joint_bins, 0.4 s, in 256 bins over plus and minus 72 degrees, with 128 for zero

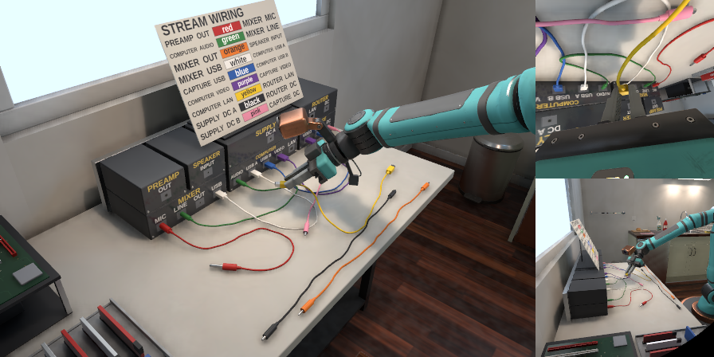R joints 14 3 118 63 45 -96, 746 -28 86, 58 51 -63, -65 76 1, 15. Camera 201 656 677, 56 -62 -56, -74 -67 0

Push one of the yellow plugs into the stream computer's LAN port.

136 134 123 131 114 136 0
